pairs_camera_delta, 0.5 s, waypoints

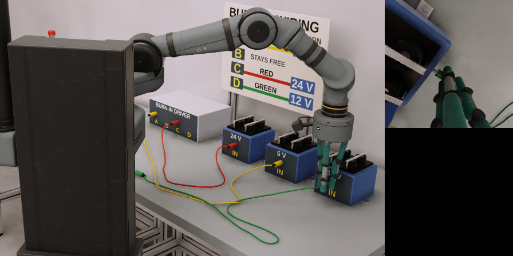R 352 150 1510, -3 94 35, 54 31 -79, 19. Base. Camera 714, 3 -94 -35

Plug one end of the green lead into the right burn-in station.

position x=+25 y=-6 z=+21 rotation rx=+0.0 ry=+0.1 rz=-0.2 grip=-18 | base forward=+0 left=+0 turn_left=+0.0
